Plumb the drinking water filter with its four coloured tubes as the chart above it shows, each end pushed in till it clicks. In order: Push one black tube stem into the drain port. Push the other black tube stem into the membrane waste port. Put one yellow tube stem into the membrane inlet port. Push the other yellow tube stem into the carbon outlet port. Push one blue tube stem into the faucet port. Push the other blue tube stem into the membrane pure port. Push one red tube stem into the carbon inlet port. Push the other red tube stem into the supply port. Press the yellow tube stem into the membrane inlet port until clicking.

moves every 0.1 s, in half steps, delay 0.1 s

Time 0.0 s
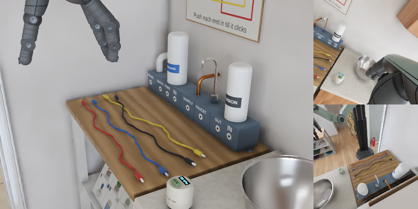C525 R462547394500600500596500529115t519487648i527625649m505626650r484626645e380544420

hold
Rm500498500
Ri497500500m500477498r500488501
Ri495500500m501448482r500451492
Ri493500499m502437455r502430465
Rm502455450r503442438
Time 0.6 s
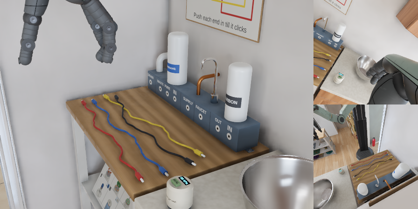C525 R462547394500600500596500529105t519487648i524625649m505597645r484605646e380544420

Rm502481466r503474446
Rm501496487
Rm500499493r500500492
Ri500501500m500500494
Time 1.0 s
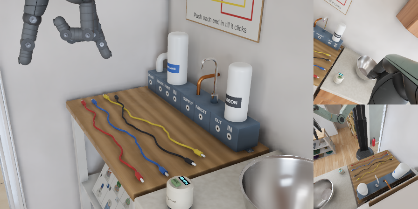C525 R462547394500600500596500529081t520487647i520621650m508553595r486548581e380544420

R496502511t500503501i500497500
R491504528502498498500t500507501i500493500
R482506546500496492500t500510501i500491500
R475508562499498484500t500511500i500491500
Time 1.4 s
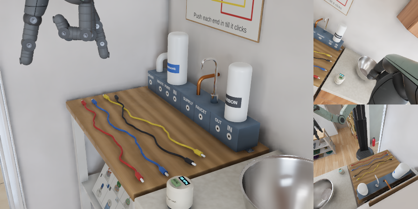C525 R461547397501600500596499529075t520490648i520617650m508553590r486548580e380546421

R471512573500500478500t500510500i500490500
R465514586503498475500t500510500i500490498
R460518599504496477500t500510499i500495499
R459518607505492483500t500510495i500496496
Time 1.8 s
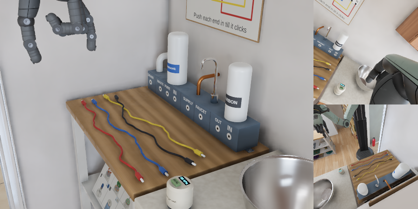C525 R455550413517599500594484530055t520504649i520603650m508553589r486548580e372563429

R459518609506488489500t500504500i500494498r500500499
R462518611507486493500t500509502i501486496m500500497r500500497
R464520611507486495500t500499500i500500498m500499500r500501500
R462520611507486497500t500503499i500501500m500500501
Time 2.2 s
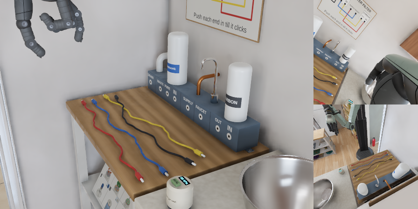C525 R447553437527596505589473536041t520513648i520594646m508553589r486548579e363577442

R461518609506486499500t500508500i500495499m500500498r500501498
R461518609506486499500t499497499i499503500m500500501r500499500
R462518611504486501500t500499500i499502500m500500501
R464518611504486501500t500502500i500498500m500500499r500500499
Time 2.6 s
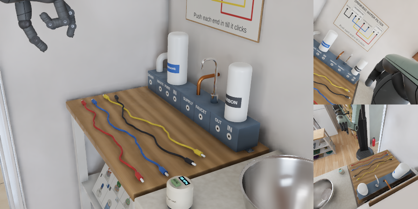C525 R437558464529595512584469545037t520517647i520594645m508552589r487548578e354586457

R464516611502484502500t501510500i501491499m500500496r500500496
R463516609503484504500t501508500i501493499
R463518609501486504500t500503500i500498500m500500496r500500497
R464518611501486504500t500499500i500501500m500500496r500500497
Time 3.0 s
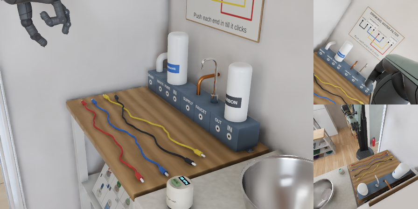C525 R430561486527595515579470553027t520524647i520587644m508552586r487548575e350589465

R465516606501486504500t500498500i500502500m500500496r500501497
R470512589499488506500t500498500m500500496r500501497
R478508567497490507500m500500496r500501497
R486506547499492504500m500500496r500501497
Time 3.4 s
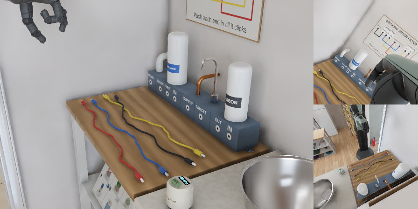C525 R422565508522596516575473560029t520522647i520589644m508552581r486549572e346592475

R490506532m500501497r500501497
R493502518502498500500r500501498
Rm500501499r500502498
Rt500499500
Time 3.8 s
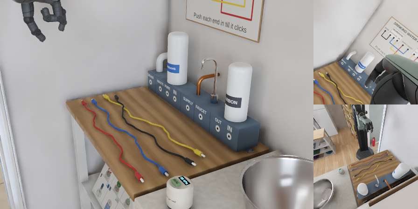C525 R419566516519597516573475563031t520522648i520589644m508553576r486551568e345592478

Ri500501500
hold
B500500495
B500500486
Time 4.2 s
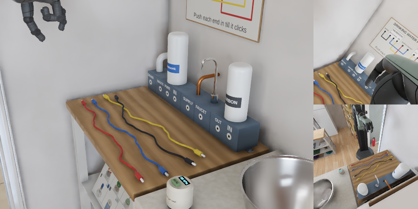C525 R419566516519597517573474563032t520521648i520590644m508554576r486552567e345592478

B500500476
B500500467
R501500496 B500500459
B500500451
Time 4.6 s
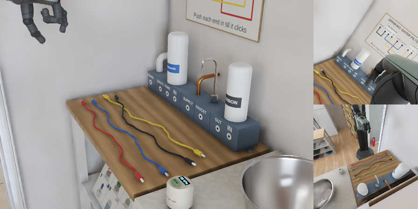C525 R422566507521597515577474558032t520521648i520590644m508554576r486552567e346592474

B500500445
B500500441
B500500439
B500500437
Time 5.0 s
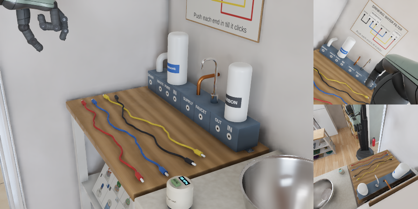C525 R427566485523597512586474545032t520521648i520590644m508554576r486552567e346592464

B500500437
B500500438
B500500441
B500500446
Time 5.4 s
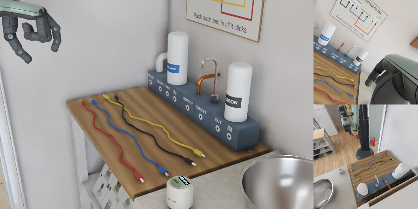C525 R428566454525597507593474525032t520521648i520590644m508554576r486552567e344592451

B500500452
B500500459
B500500468
R500500502 B500500477
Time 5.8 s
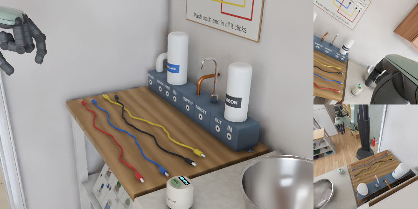C525 R425566436525597504596474513032t520521648i520590644m508554576r486552567e342592445

B500500486
R501500504 B501500496
B508500508
B519500521
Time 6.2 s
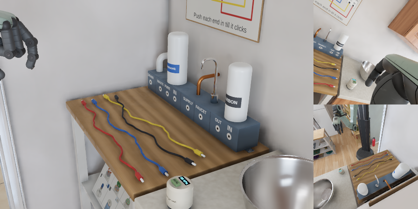C525 R423566431526597502596474509032t520521648i520590644m508554576r486552567e342592442

B530501533
B540502544
R508504500 B548502550
R505502503 B553503554
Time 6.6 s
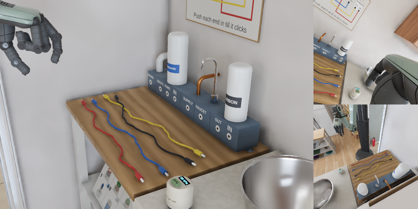C525 R437566440526597505595474518032t520521648i520590644m508554576r486552567e354592444

B555503558
B554503557
B551503554
B546502548
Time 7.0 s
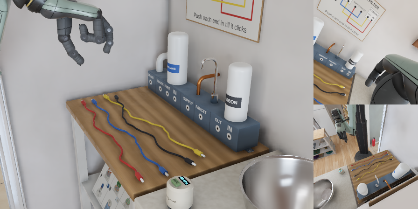C525 R464566461524597509590474534032t520521648i520590644m508554576r486552567e380592450

B539502539
B529501530
B517501517
R493496495
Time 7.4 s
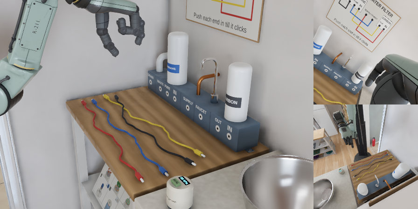C525 R480566479522597512586475545032t520521648i520590644m508554576r486552567e399592458

R493496495
hold
hold
hold
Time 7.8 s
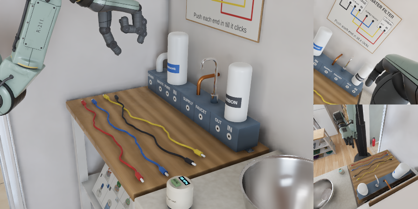C525 R480566479523597512585474546032t520521648i520590644m508554576r486552567e400592458

hold
hold
hold
R498500498 B500500500
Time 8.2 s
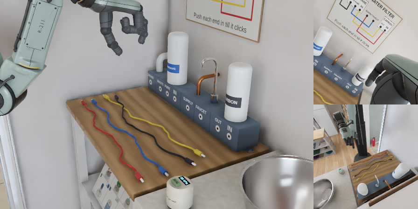C525 R481566480523597512585474546032t520521648i520590644m508554576r486552567e400592458

R500508500e500508500
R502520502e500518500
R502530502e502530500
R500538500e500538500
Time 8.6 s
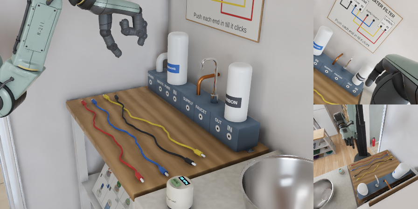C525 R481569480523597512585474546032t520521648i520590644m508554576r486552567e400596458

R498546498e494544501
R500550500e490544500
R500544500e494542501
R500540500e500540500
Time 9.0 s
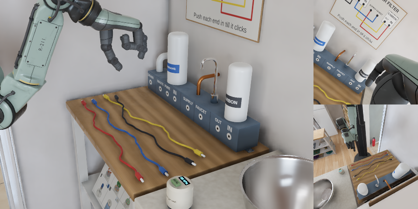C525 R481579480523597512585474546032t520521648i520590644m508554576r486552567e398605458

R500540500e502540500
R500540500e500540500
R500538500e502538500
R500540500e500540500
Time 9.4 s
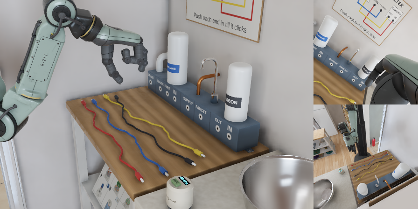C525 R481587480523597512585474546032t520521648i520590644m508554576r486552567e398612458

R500540500e500540500
R500538500e502540500
R500540500e500540500
R500540500e500540500
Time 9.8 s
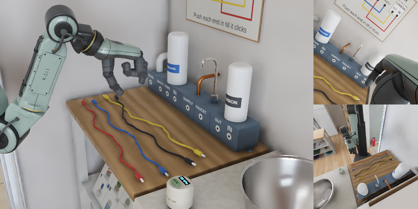C525 R481597480523597512585474546032t520521648i520590644m508554576r486552567e398623458

R500538500e502540500
R500538500e502540500
R500540500e500540500
R500540500e500540500
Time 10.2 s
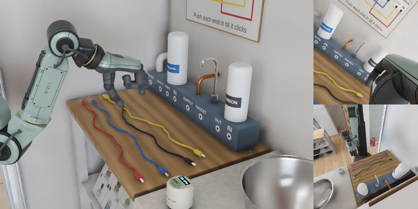C525 R481605480523597512585474546032t520521648i520590644m508554576r486552567e399630458

R500534500e506538499
R500524500e512532500
R500514500e510520500
R500504500e502506500
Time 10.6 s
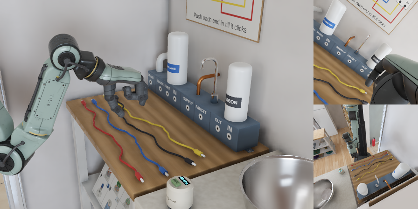C525 R481612480523597512585474546032t520521648i520590644m508554576r486552567e400638458

hold
hold
hold
hold
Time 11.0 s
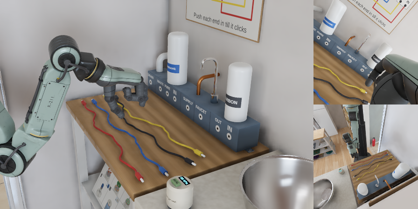C525 R481613480523597512585474546032t520521648i520590644m508554576r486552567e400638458

R495506527502500502500
R490512557507502505500
R485516582509504506500
R482520599512504508500
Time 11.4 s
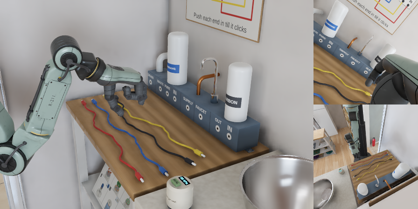C525 R479615491520597516587475544032t520521648i520590644m508554576r486552567e397640463

R481520607514502508500
R481522607514502508500
R481522607514504508500
R482522609516504509500
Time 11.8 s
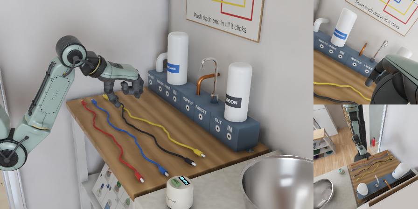C525 R475620515514596525589477539032t520521648i520590644m508554576r486552567e392641470

R482522609516504509500
R481522607514504508500
R481522607514502508500
R482522609516502507500
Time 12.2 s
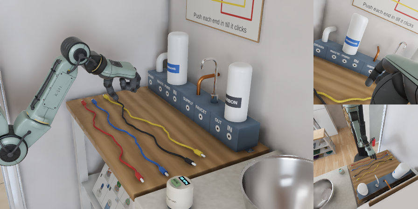C525 R471624536509594533591479535032t520521648i520590644m508554576r486552567e389641475

R484522609516504507500
R481522607516504507500
R481522607516504509500
R481522607516504509500
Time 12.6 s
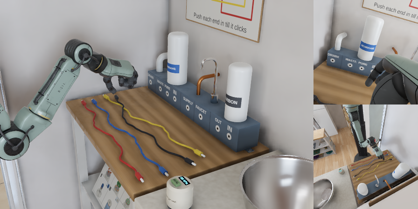C525 R466629561504591542594482530032t520521648i520590644m508554576r486552567e387641482

R483524607516504509500
R484528601516504509500
R491538569513502506500
R496546533509502502500
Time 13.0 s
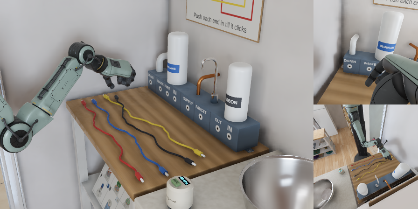C525 R462636585498585552595486526032t520521648i520590644m508554576r486552567e387639489

R500532508506502501500
R500510500
hold
hold
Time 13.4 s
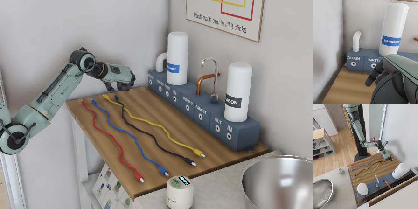C525 R462640586498584554596486525032t520521648i520590644m508554576r486552567e385640488

R499516518500496502500
R498530535500492502500
R498536535500492500500
R500534524
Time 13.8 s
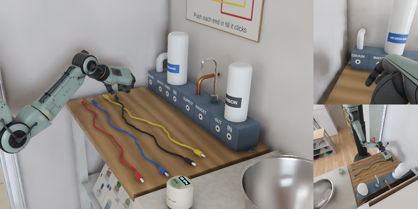C525 R461644591496584554595487529032t520521648i520590644m508554576r486552567e385639489

R502530512500498500500
R507524505
R515514503
R520504507
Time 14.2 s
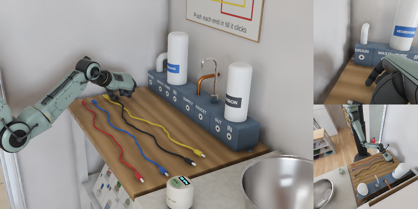C525 R462650594495584554594487530032t520521648i520590644m508554576r486552567e386639489

R522500508
R523500506
R523500506
R521500506
